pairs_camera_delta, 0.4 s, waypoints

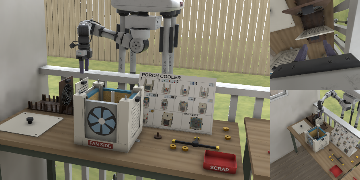R -291 -114 1750, -3 96 29, 27 -27 92, 54. Base. Camera 658, 3 -96 -29

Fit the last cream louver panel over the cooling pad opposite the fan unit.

position x=-2 y=+68 z=+19 | base forward=+0 left=+0 turn_left=+0.0
